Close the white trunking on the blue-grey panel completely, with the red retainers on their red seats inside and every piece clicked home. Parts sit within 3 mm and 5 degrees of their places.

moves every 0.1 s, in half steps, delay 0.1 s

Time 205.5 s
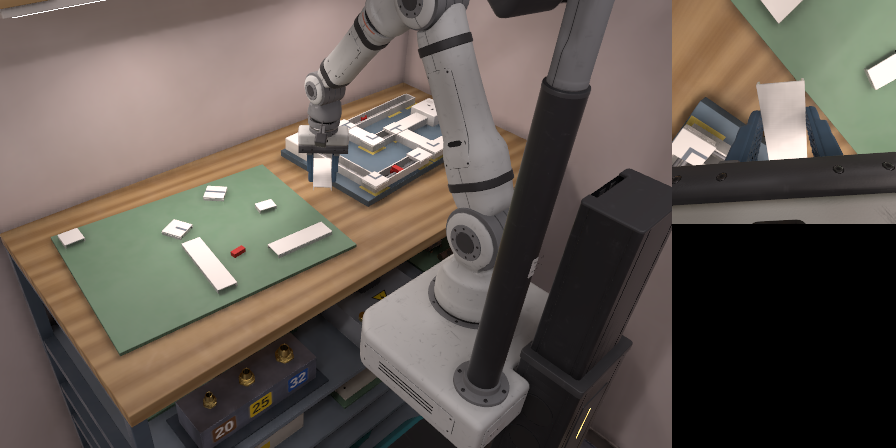C538 R503698547499600500400499503042e542575494

R616502566499560498500
R614502568501560497500
R606504563502556499500
R594508557502550499500
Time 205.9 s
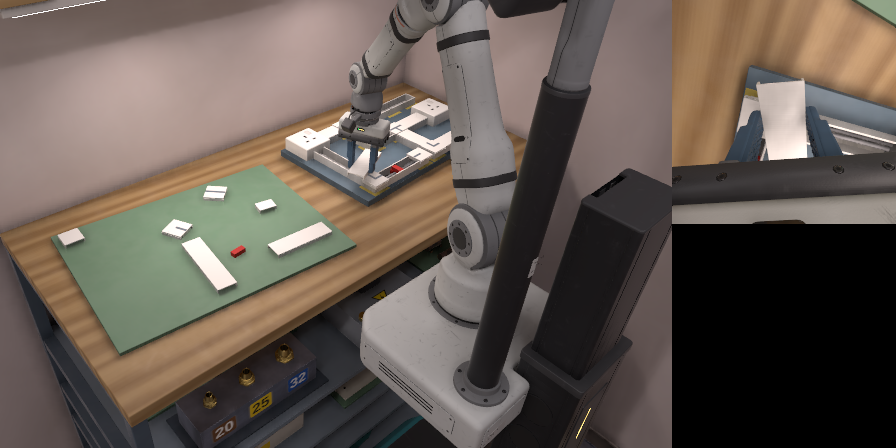C538 R526699561499600499410500544042e552575500

R574512544502540499500
R553514532501528497500
R531512517501516497500
R516506509502508499500
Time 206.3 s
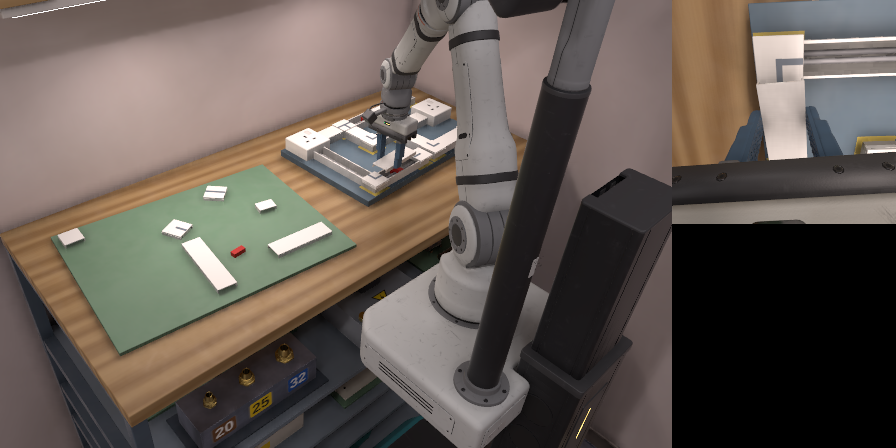C538 R542701570500600500427500569042e558577506

R505500504
hold
hold
hold
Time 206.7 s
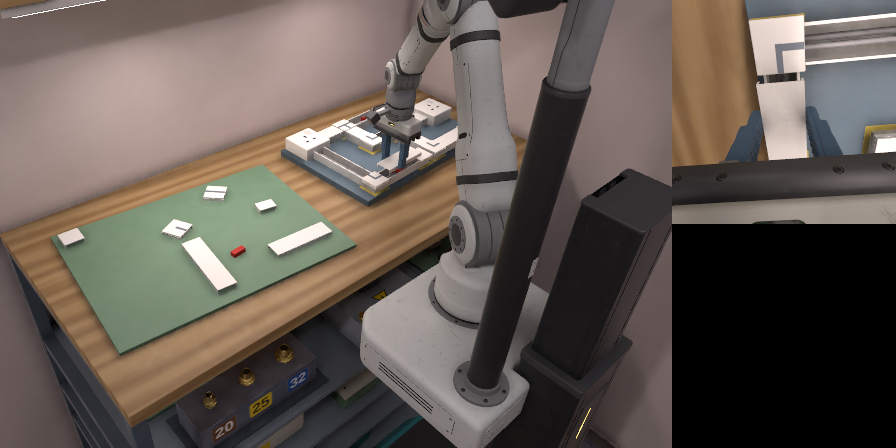C538 R544702571500600501430500571042e559578506

R499508498
R499518498
R499524498
R500524500
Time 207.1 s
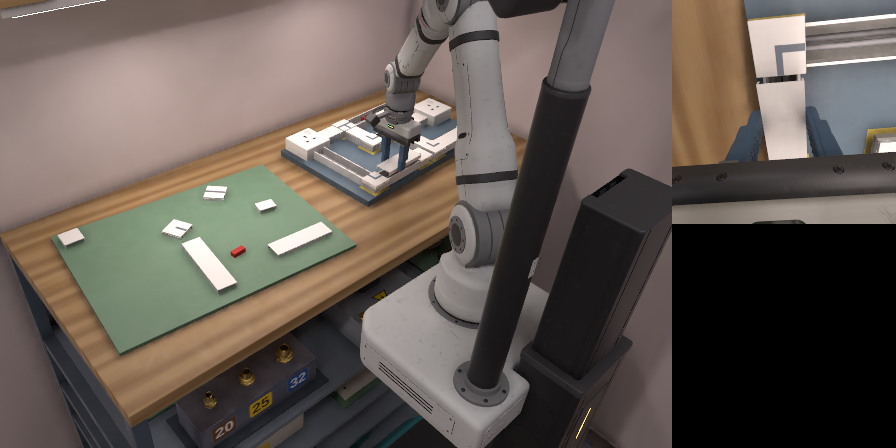C538 R544704571500600500430500571042e559578507

R500522500
R500522500
R499524498
R500524500
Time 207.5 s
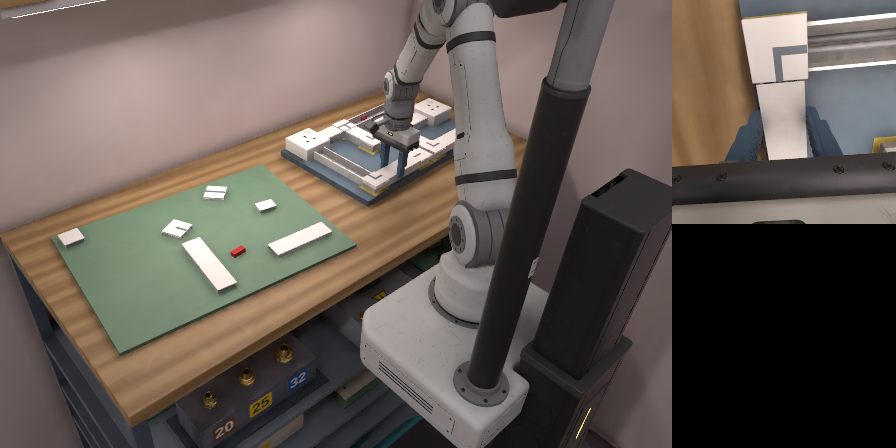C538 R544708571500600501430500571042e558580510

R502524499
R502522499
R502510499
R502496499
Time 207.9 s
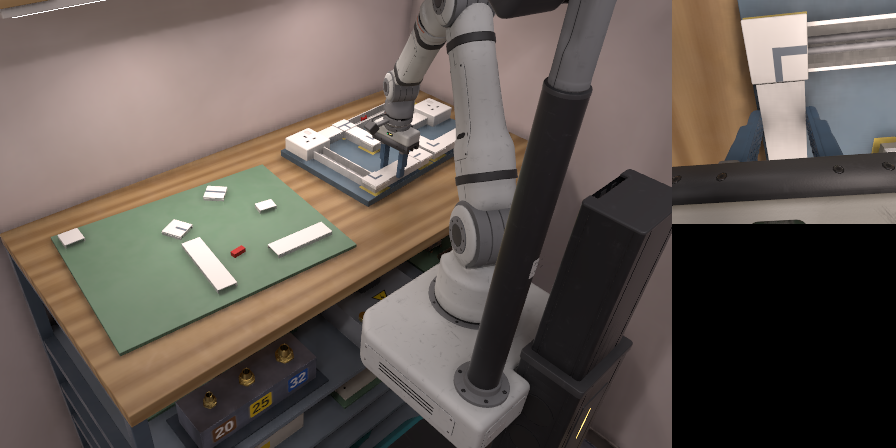C538 R544708571500600501430499571042e558581511

R502494499
hold
hold
R502494499497500499512
hold
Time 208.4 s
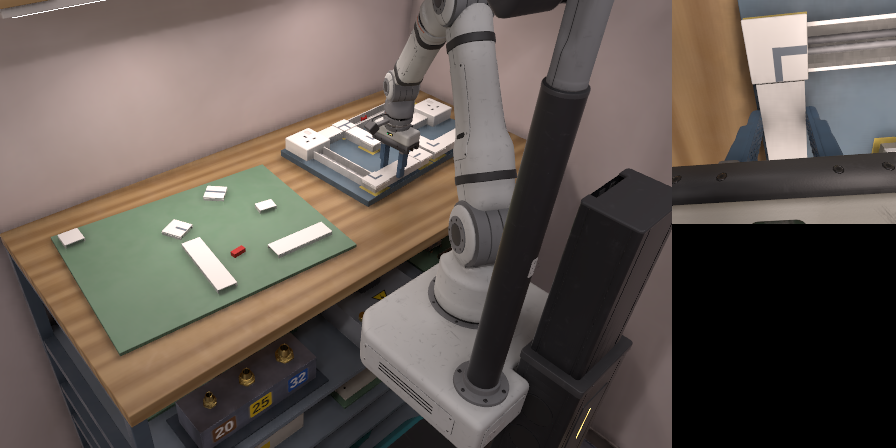C538 R544708571500600501430499571042e558580510

hold
hold
R495486496
R488460489500496500500
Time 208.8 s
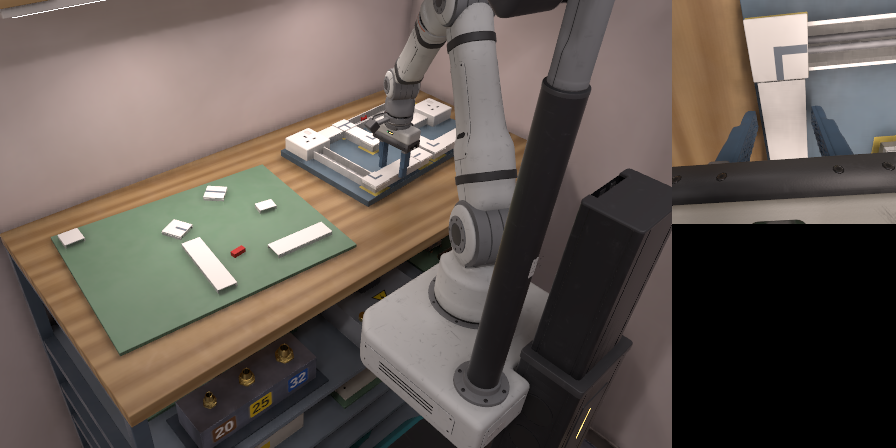C538 R544707571500600500430500571054e558580510

R463450467502486499500
R431464438500472500500
R404484416500462500500
R396496408500460500500
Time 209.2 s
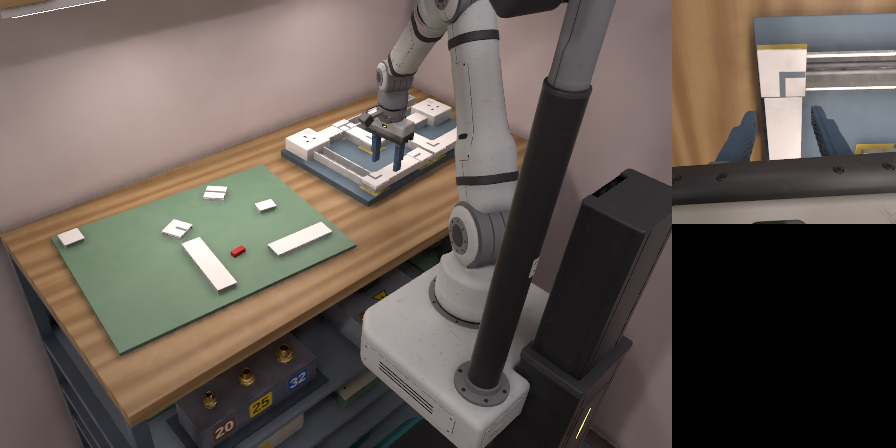C538 R537700565500600500423500564054e556576502

R397498406500458500500
R398500407498458501500
R396500408498458501500
R395500410498458501500
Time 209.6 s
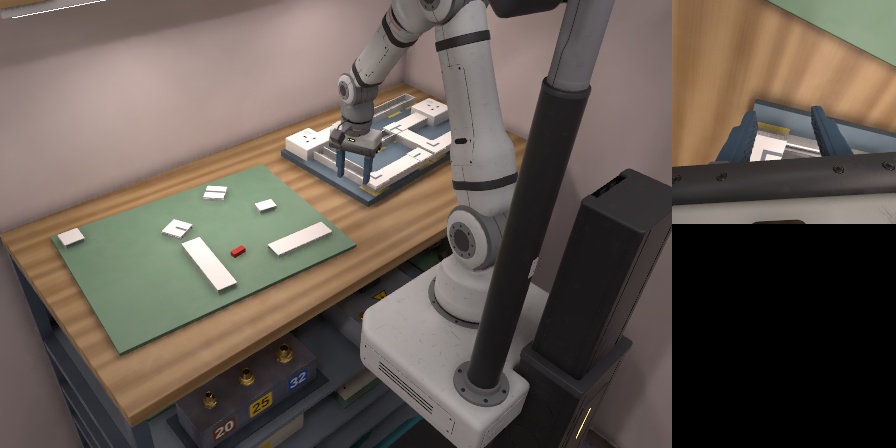C538 R516699546501600501408500539054e548572492

R395500407498458501500
R395502407498458501500
R396502408498458501500
R396500408498458501500
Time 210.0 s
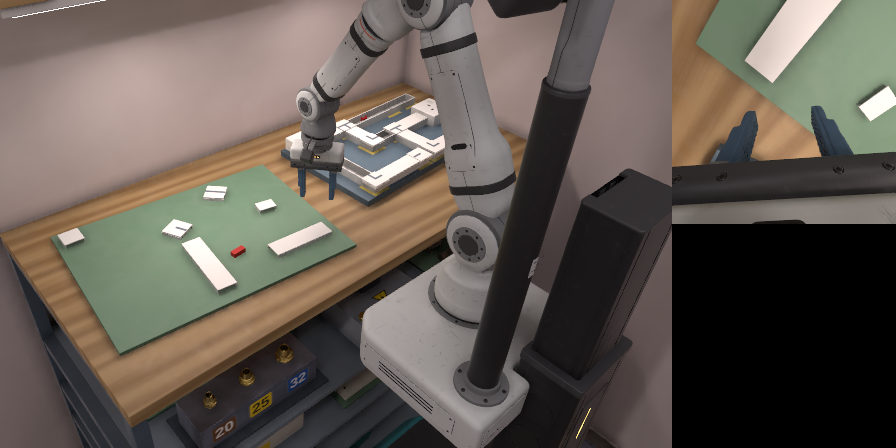C538 R494699527501600500401501511054e539572484

R396500408498458501500
R395500407499458503500
R394502408499458503500
R394502408498458501500
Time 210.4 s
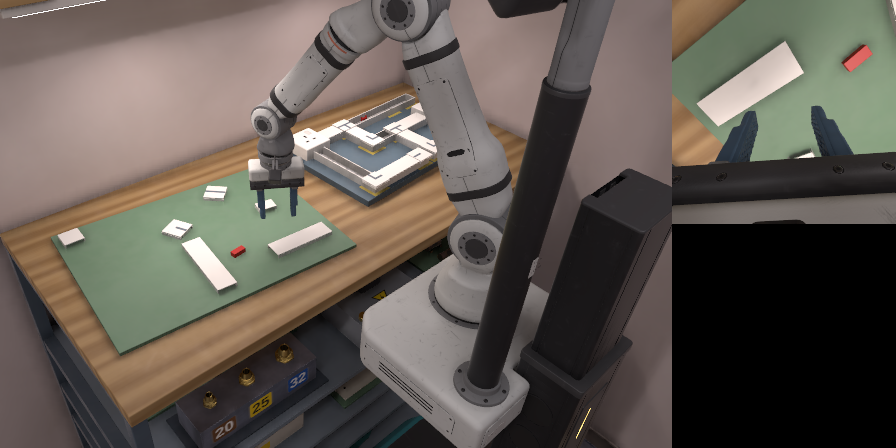C538 R473699509500600501402501481054e530574477

R399504412498460501500
R404506416498462501500
R419510427498468501500
R436514445498474501500
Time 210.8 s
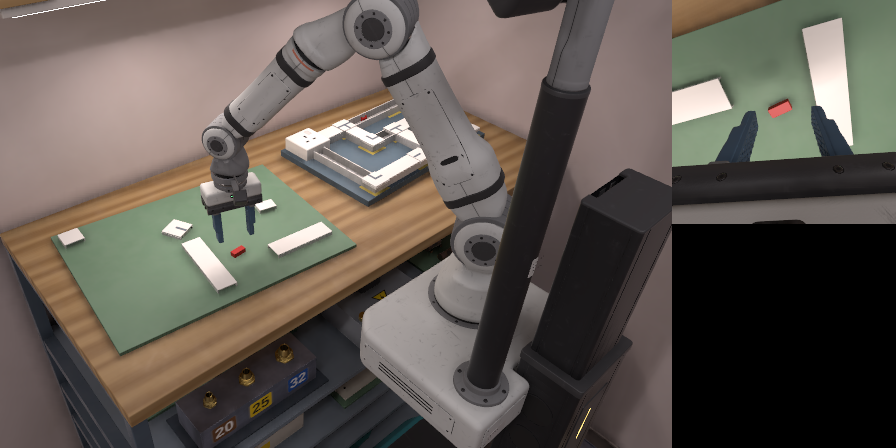C538 R453700491500600500411501454054e518579470

R459514465498484501500
hold
R495502496
hold
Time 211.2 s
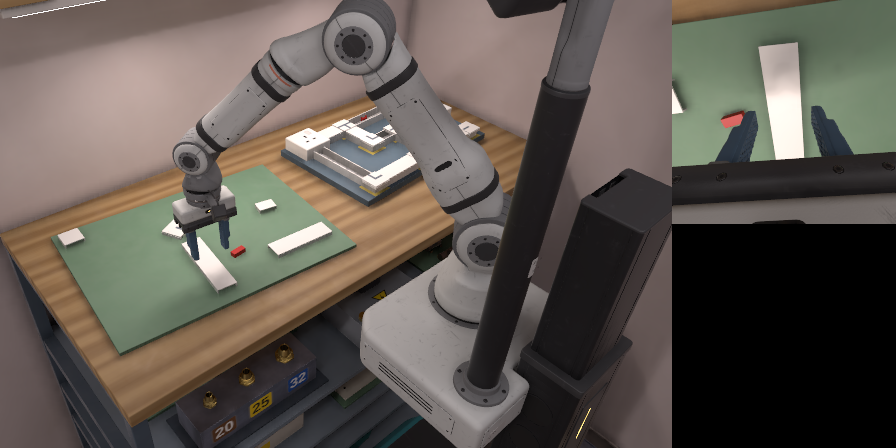C538 R444702482500600500418500443054e512583467

hold
R502520499
R503542498500498500500
R503554498
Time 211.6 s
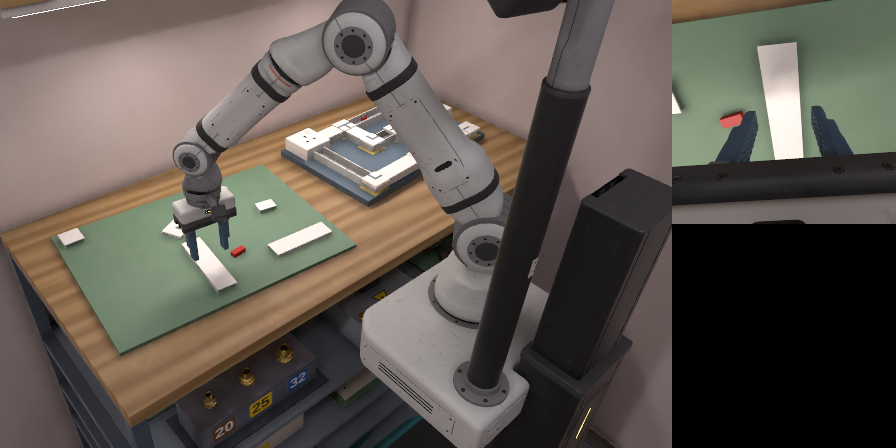C538 R444703482500600500417500444054e511583467

R502550499
R503536501
R503524501
R500510500
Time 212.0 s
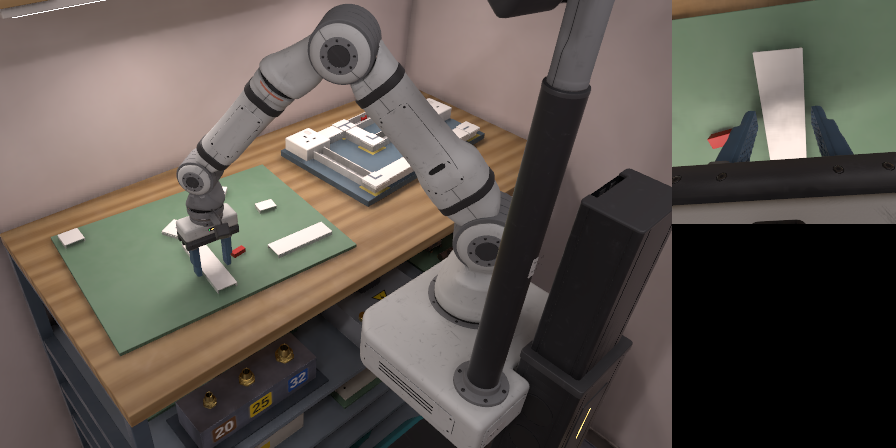C538 R444713482500600500418500443054e507587468

hold
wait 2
R500500500500500500478
hold
hold
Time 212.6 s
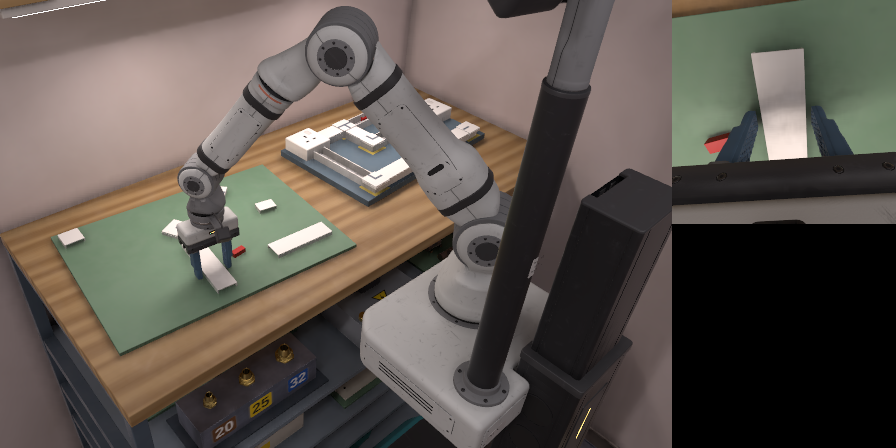C538 R444715482500600500418500443054e506588468

hold
hold
hold
R501484502
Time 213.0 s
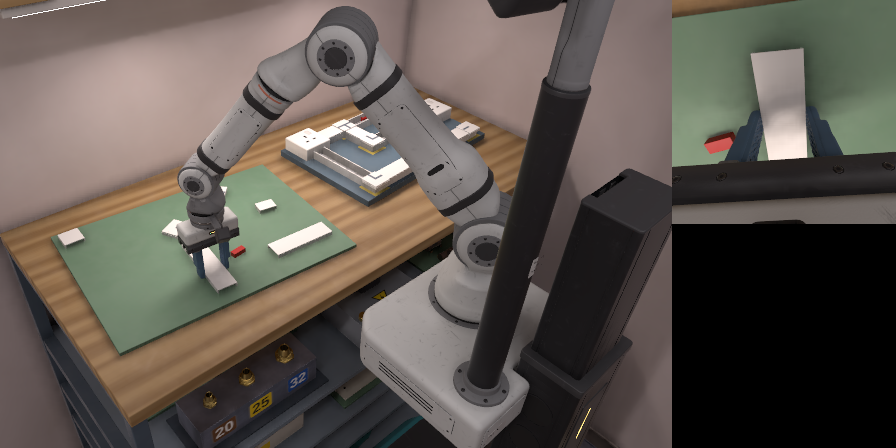C538 R444715482500600500418500443042e506588468

R501454502
R515430519
R536424546500496500500
R558440574500494500500
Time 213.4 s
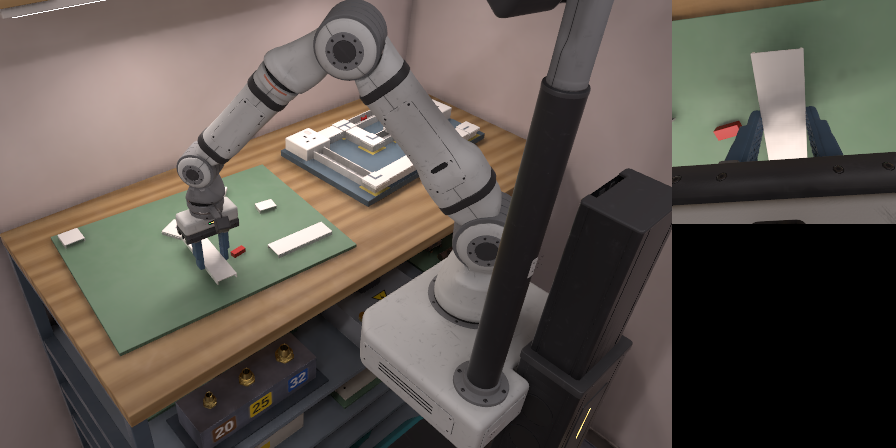C538 R445707483500600500418500443042e510584468

R570466592
R576488601502496499500
R577498602502494499500
R579500601500494500500
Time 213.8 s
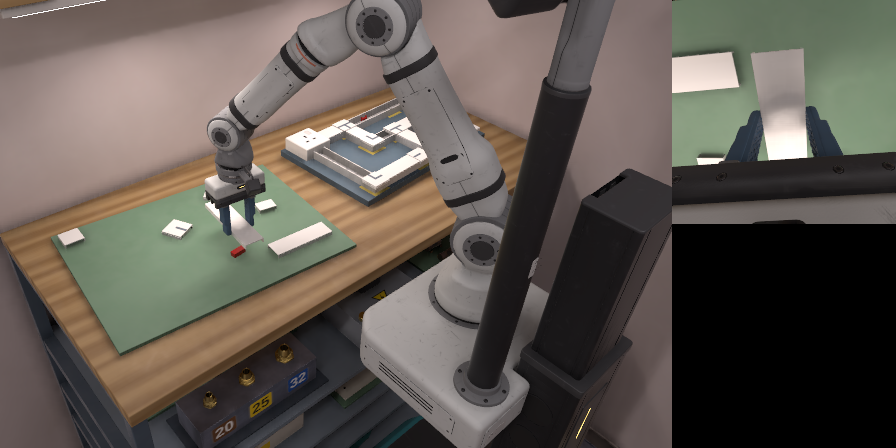C538 R459699501500600500420499440042e522578474

R579500601500496500500
R579500601502496499500
R579500601502494499500
R579500601502494499500
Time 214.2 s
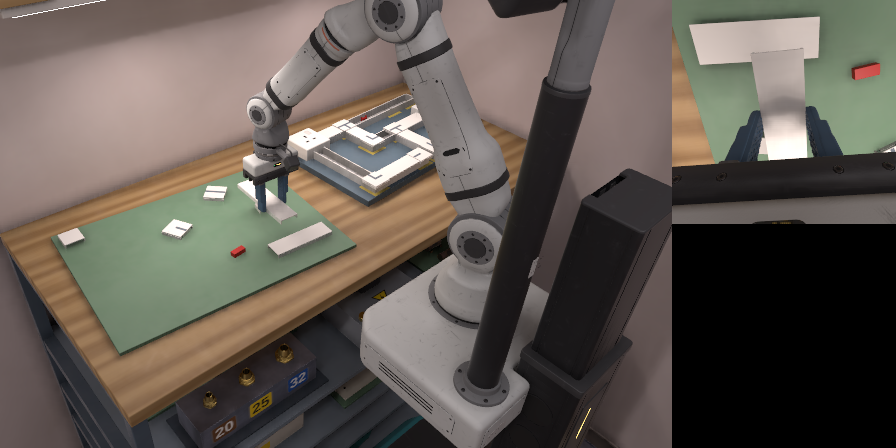C538 R474699521499600499422499437042e530576483

R577500602502494499500
R577500602
R577500602500496500500
R579500601500494500500
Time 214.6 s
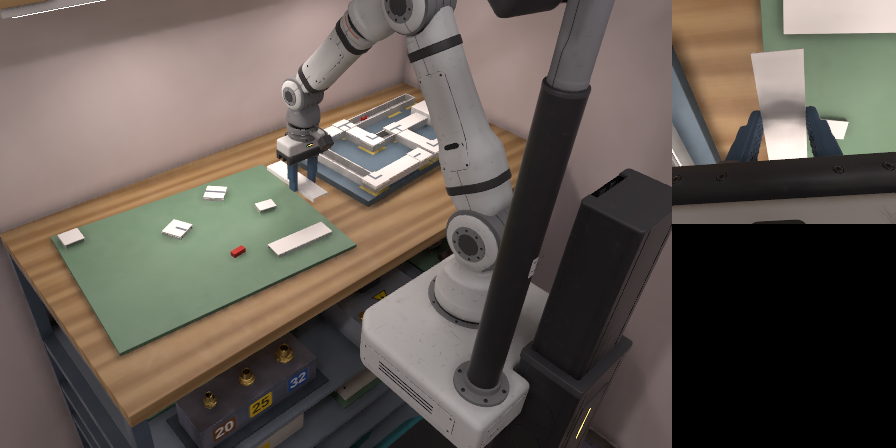C538 R490699542500600500425500434042e536577492

R577500602502494499500
R574502597502496499500
R569504591502496499500
R557506577502496499500
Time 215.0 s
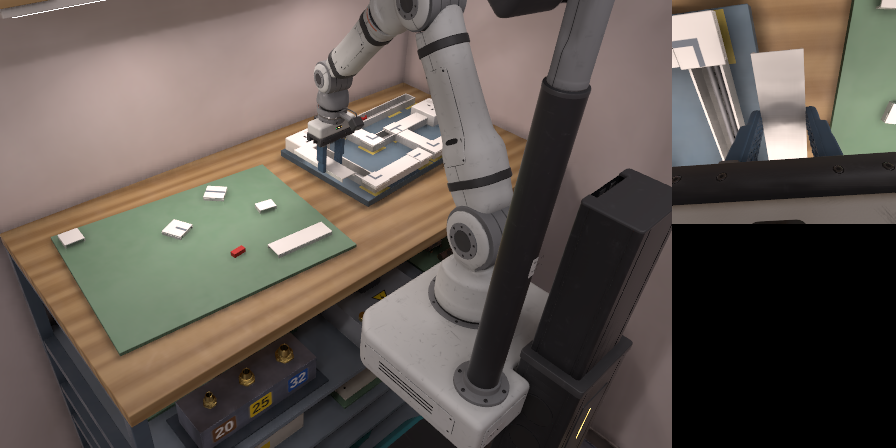C538 R506699562500600499427499432042e542580502

R544508557502496499500
R528506537
R515504519
R506502508
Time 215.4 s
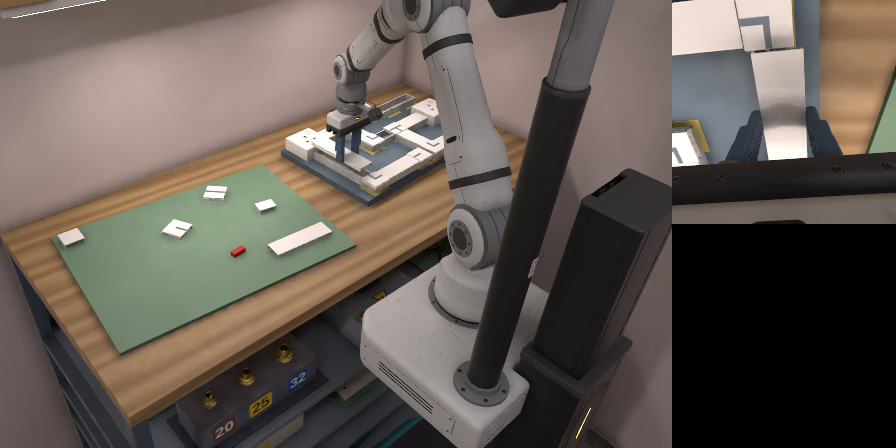C538 R516700575500600500429500430042e546583509

hold
hold
hold
R501502497
R503508498
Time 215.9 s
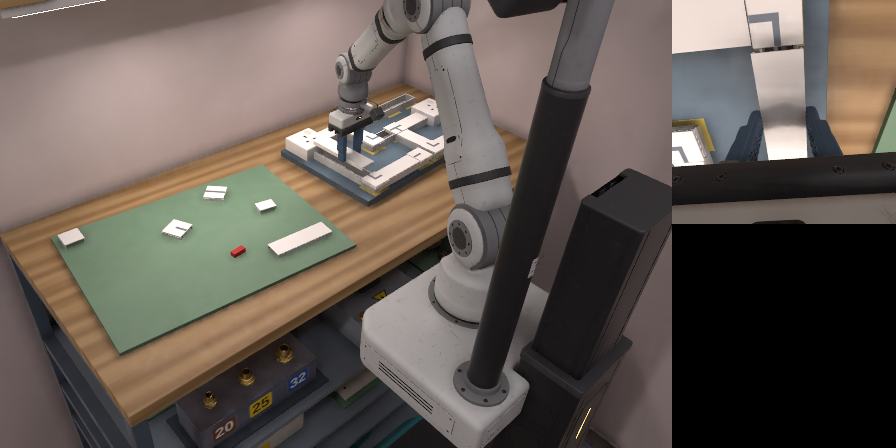C538 R517701576500600500429500430042e546583510

R503514498
R502518499
R498516501
R497516502
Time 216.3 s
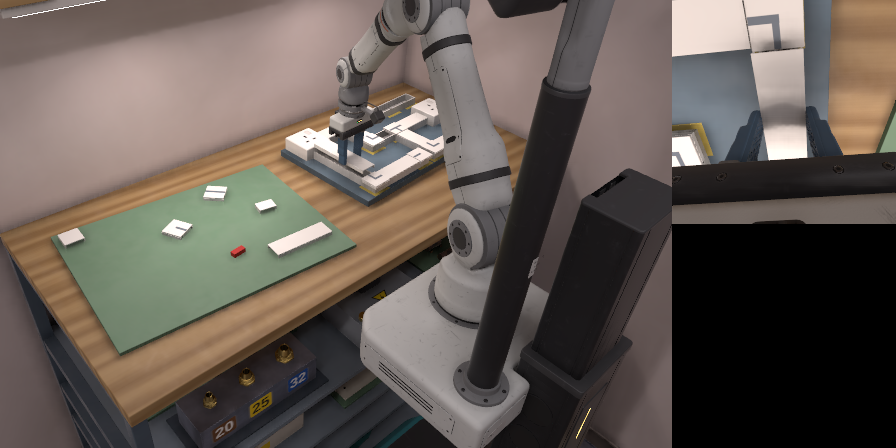C538 R517703576500600500429500430042e546584511

R498522501
R500530500
R502532499
R502528499
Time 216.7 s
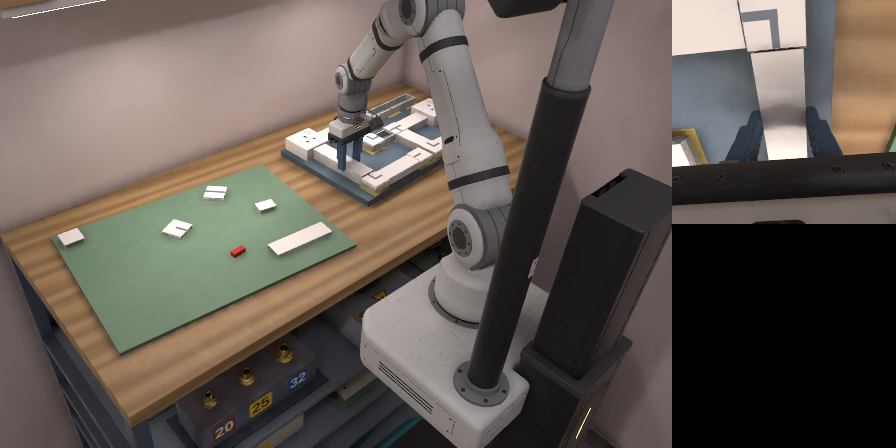C538 R517708576500600500429500430042e544586513

R502524499
R502522499
R502508499
R502496499
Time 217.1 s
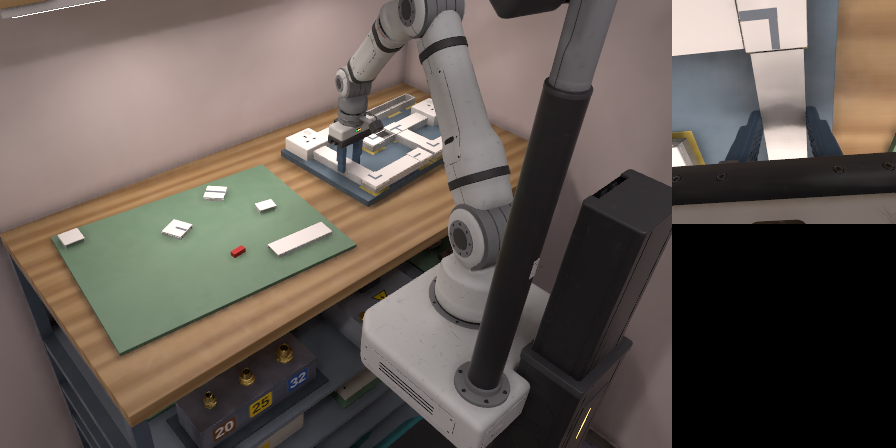C538 R517708576500600501429500430042e544587514

R502492499
hold
hold
R502492499498500501512
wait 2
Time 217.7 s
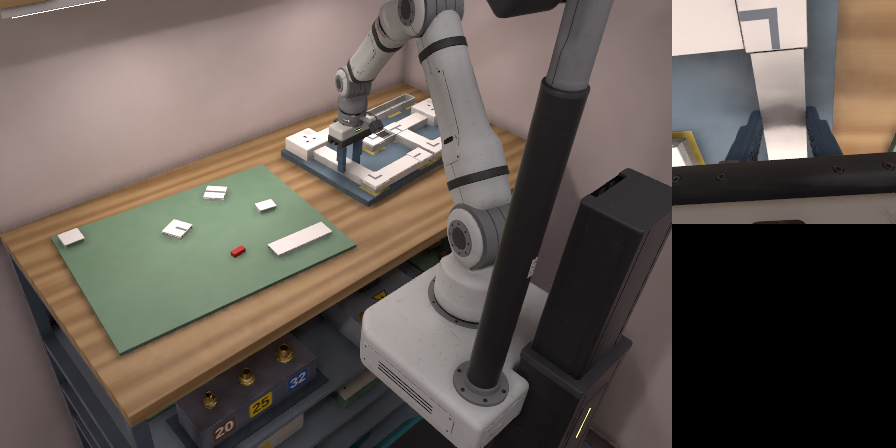C538 R517708576500600501429500430042e544586513

hold
hold
R498502501
R497496499
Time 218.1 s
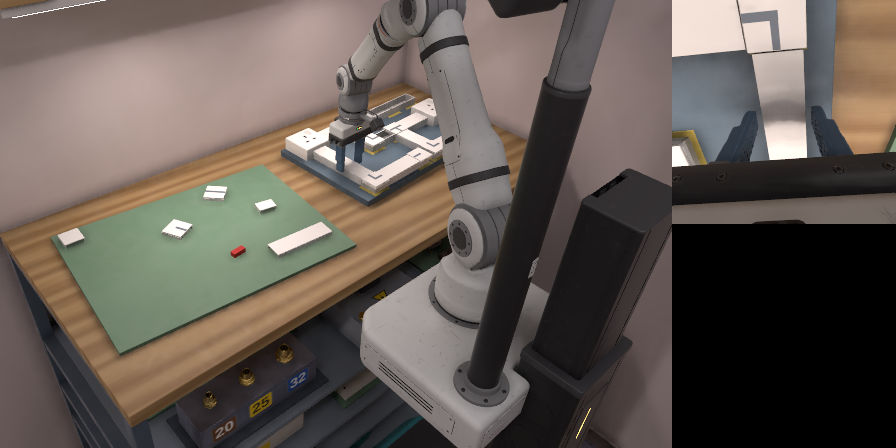C538 R517707576500600500429500430054e545586513

R492474496
R479452490503500501500
R443454473505502504500
R405472456507502507500
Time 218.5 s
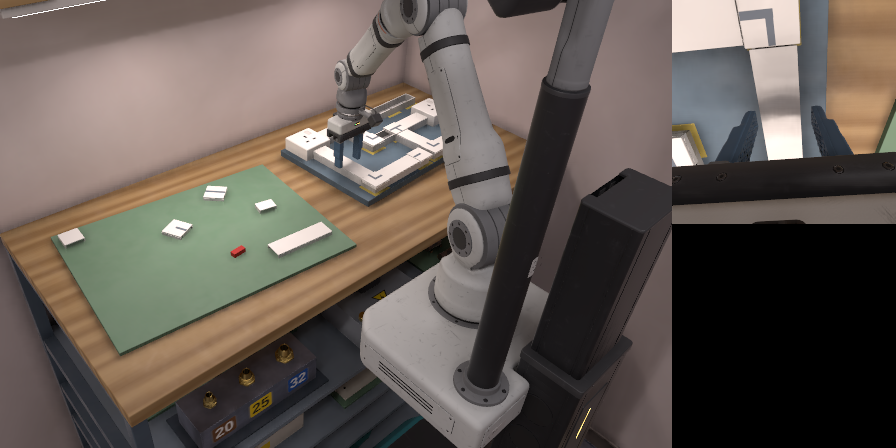C538 R515703575499600501429500430054e545584510

R381490446508502509500
R378498445508502509500
R380500444510502510500
R378500445510502510500
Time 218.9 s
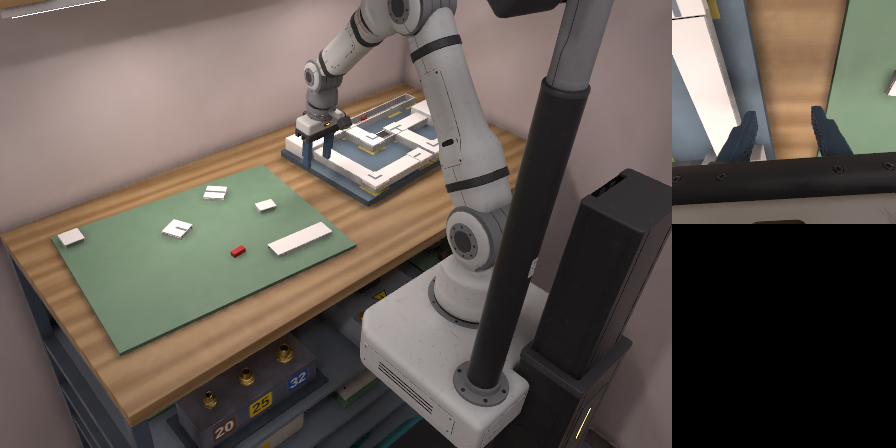C538 R493699565494600506428500431054e537582503

R380500444510502510500
R381500446510502510500
R379498447510502510500
R378498445511502509500
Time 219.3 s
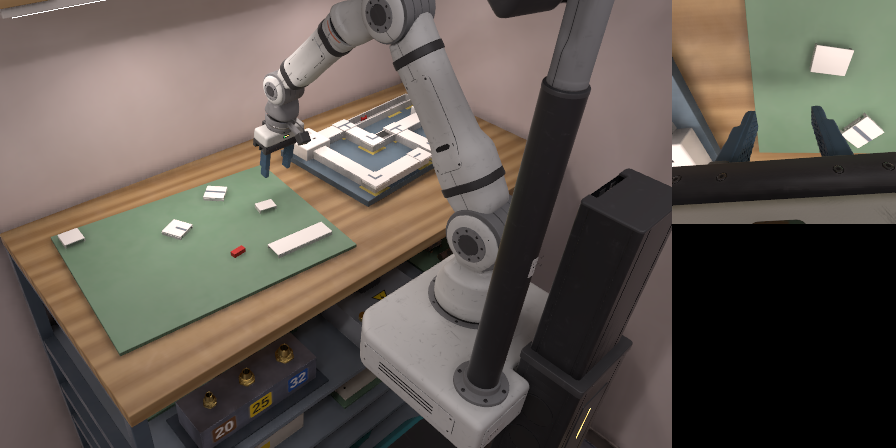C538 R469699554488598513427500432054e527583496

R380500444511502509500
R381500446510502510500
R381498446510502510500
R381498446510502510500
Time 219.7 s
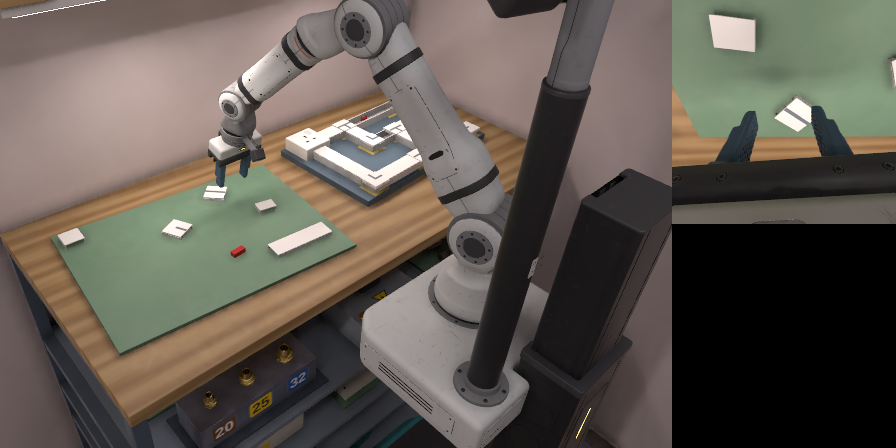C538 R444699543482596521425500433054e516587490

R380500444510502510500
R379500447511502509500
R379500447511502509500
R380498444510502510500
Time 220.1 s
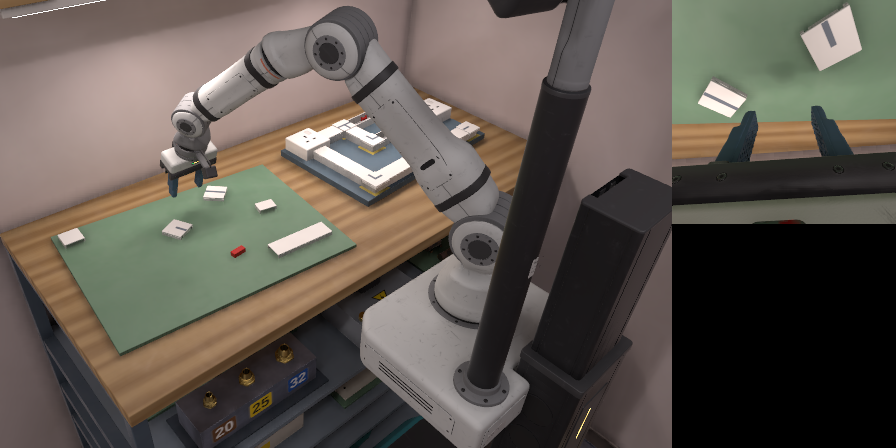C538 R419699532476593528424500435054e504594483

R381498446510502510500
R381498446511502509500
R378498445511502509500
R381500446511502509500
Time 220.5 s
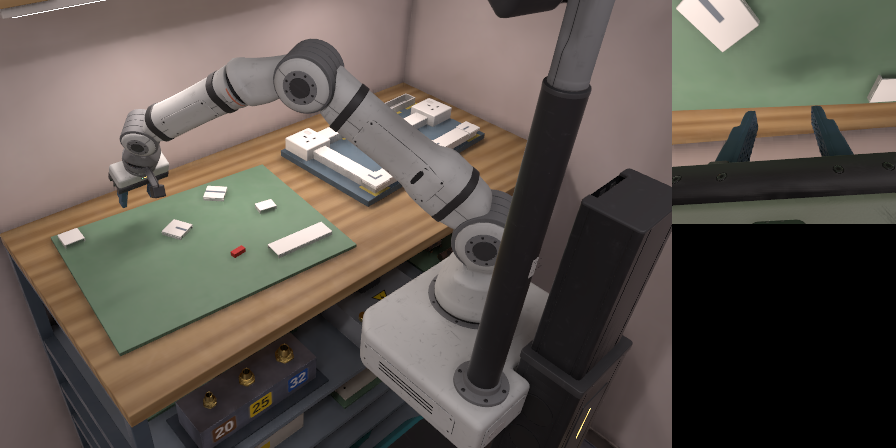C538 R395698521471589535423500436054e492606477

R387502449510502510500
R398508453508502509500
R416512463507502507500
R440514473506500505500
